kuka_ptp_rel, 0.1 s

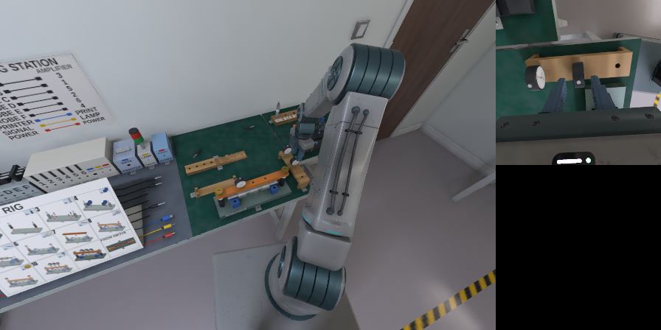R joints 26 37 9 106 -9 38 -115, 535 -160 121, 0 0 -100, -97 -23 0, 36. Torso joints 568. Base. Head -9 52. Camera -2 139 773, 61 -9 -78, -15 -99 0

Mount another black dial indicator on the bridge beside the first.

PTP_REL {A1 -0.17, A2 1.30, A3 -0.22, A4 -0.09, A5 -0.31, A6 -1.20, A7 0.23}
